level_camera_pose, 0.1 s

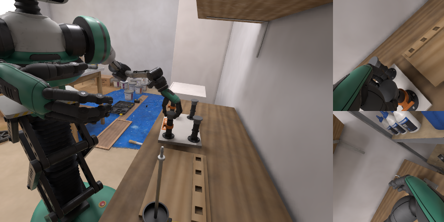R -136 93 303, 72 2 69, 63 39 -67, 96, tips 15 -12 123, 21 106 124, 4 106 125, -13 107 122, -28 104 102. L 55 357 728, 0 100 0, -96 0 28, 32, tips 16 -23 124, 21 -70 125, 4 -69 125, -12 -65 121, -27 -67 109. Base. Camera 503, 4 42 91, 100 -9 0
R466523326572502569563539433096t500500500i500500500m500500500r500500500l500500500 L514589432500600500404500528032t500500500i500500500m500500500r500500500l500500500 B500500500

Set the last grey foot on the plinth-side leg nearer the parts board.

L514590432500600500423500564017t500485497i500511498m500505499r500499500l500499500
